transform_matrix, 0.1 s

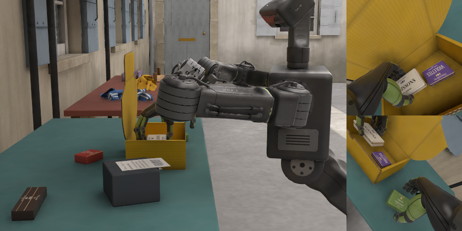R 409 -145 52, 1 0 -100, 86 51 1, 71, tips 15 3 125, 21 90 126, 4 89 126, -13 89 122, -27 87 110. L 419 135 67, 0 0 -100, -98 -21 0, 54, tips 16 -10 124, 21 -79 126, 4 -78 126, -13 -78 122, -27 -74 109. Base. Camera 45 1443 390, 23 -96 -18, -97 -24 -1
right matrix: -0.515 0.857 0.006 0.409 0.857 0.515 0.004 -0.145 0.000 0.007 -1.000 0.052; gripper: 0.071; thumb: 0.015 0.003 0.125; index: 0.021 0.090 0.126; middle: 0.004 0.089 0.126; ring: -0.013 0.089 0.122; little: -0.027 0.087 0.110
left matrix: 0.206 -0.979 -0.004 0.419 -0.979 -0.206 0.002 0.135 -0.003 0.003 -1.000 0.067; gripper: 0.054; thumb: 0.016 -0.010 0.124; index: 0.021 -0.079 0.126; middle: 0.004 -0.078 0.126; ring: -0.013 -0.078 0.122; little: -0.027 -0.074 0.109
base: 0.000 0.000 0.000

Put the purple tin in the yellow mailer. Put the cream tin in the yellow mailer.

right matrix: -0.514 0.858 0.007 0.409 0.858 0.514 0.004 -0.145 0.000 0.008 -1.000 0.029; gripper: 0.065; thumb: 0.015 0.007 0.125; index: 0.021 0.087 0.126; middle: 0.004 0.084 0.126; ring: -0.013 0.084 0.122; little: -0.028 0.086 0.109
left matrix: 0.207 -0.978 -0.002 0.419 -0.978 -0.207 0.002 0.136 -0.002 0.002 -1.000 0.039; gripper: 0.039; thumb: 0.016 -0.023 0.123; index: 0.021 -0.072 0.124; middle: 0.004 -0.074 0.125; ring: -0.013 -0.077 0.121
